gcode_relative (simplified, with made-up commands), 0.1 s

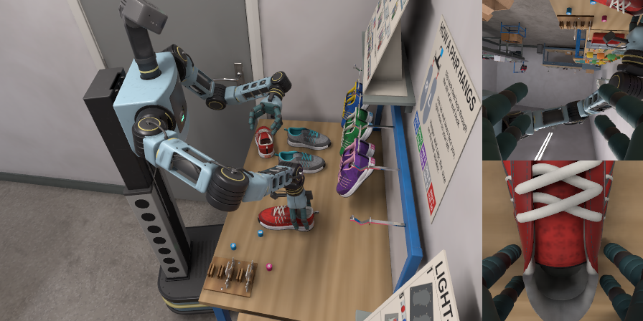R 502 -224 827, 19 -5 -98, 24 97 0, 80, tips 18 -48 131, 19 48 131, -19 48 131, -19 -47 131. L 391 23 1057, -42 -87 -28, 91 -41 -8, 68, tips 18 43 131, 19 -42 131, -19 -42 131, -19 42 131. Base. Camera 379 -999 1835, -6 74 -67, 99 -2 -12

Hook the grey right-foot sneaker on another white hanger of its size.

T1 G91 G1 X-0.1 Y0.0 Z8.2 A0.0 B0.0 C0.0 S79.8
